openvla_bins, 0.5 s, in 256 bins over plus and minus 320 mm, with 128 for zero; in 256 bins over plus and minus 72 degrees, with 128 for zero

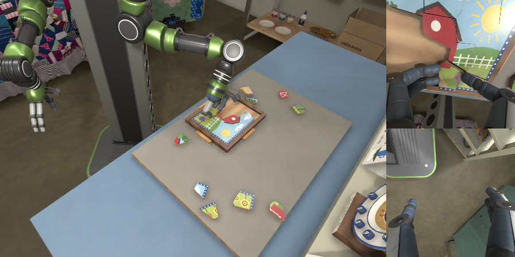R -554 -39 925, -2 81 58, 9 58 -81, 126, tips 0 -75 146, 12 74 147, -12 74 147. L 77 -60 916, -5 65 76, -61 58 -54, 34, tips 0 26 129, 12 -25 131, -12 -25 131. Base. Camera 1496, 5 -65 -76

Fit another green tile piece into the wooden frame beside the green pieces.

128 128 128 128 128 128 255 128 128 128 128 128 128 128 128 128 127 130 128 128 128 128 39 128 128 128 128 128 128 128 128 128 128 128 128
